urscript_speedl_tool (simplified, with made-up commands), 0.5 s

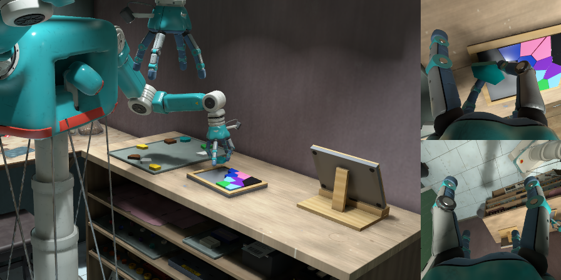R -77 172 1080, 0 100 0, 36 0 93, 126, tips 0 -73 123, 72 0 123, 0 72 123, -72 0 123. L 68 615 1858, 17 98 -6, 94 -18 -28, 34, tips 0 23 123, 84 0 118, 0 -24 123, -89 0 115. Base. Camera 676, 1 28 96, 100 -5 0

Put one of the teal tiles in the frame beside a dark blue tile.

right: speedl(in_tool([0.000, 0.000, 0.000, 0.00, 0.00, 0.00]), a=5)
right: rq_move(0)
right: set_thumb([0.000, 0.000, 0.000])
right: set_index([0.000, 0.000, 0.000])
right: set_middle([0.000, 0.000, 0.000])
right: set_ring([0.000, 0.000, 0.000])
left: speedl(in_tool([0.000, 0.016, 0.016, -0.03, 0.00, -0.14]), a=5)
left: rq_move(216)
left: set_thumb([0.000, 0.000, 0.000])
left: set_index([0.000, 0.000, 0.000])
left: set_middle([0.000, 0.000, 0.000])
left: set_ring([0.000, 0.000, 0.000])
set_base([0.000, 0.000, 0.000])
